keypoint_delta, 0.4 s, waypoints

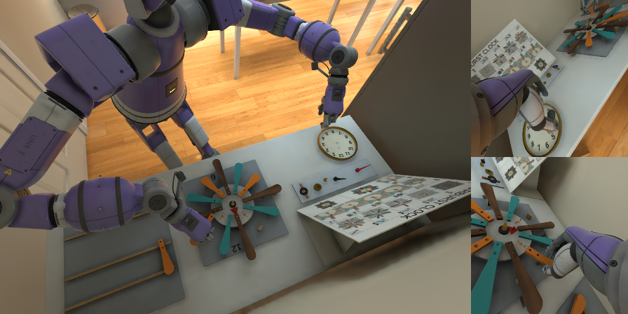R -83 723 134, 1 100 0, 83 0 -55, 15, tips 15 32 124, 24 61 125, 6 63 125, -11 43 56. L 340 666 523, 0 100 0, 6 0 100, 21, tips 17 -21 107, 17 -72 108, 6 -43 74, -10 -40 66. Base. Camera 785, 3 88 48, 100 -3 0

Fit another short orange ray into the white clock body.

R535512519512500492484500504t501511497i499494498m500495498r500500500 L499501499502500505500500496t500501500i500500500m500500500r500500499 B500500500
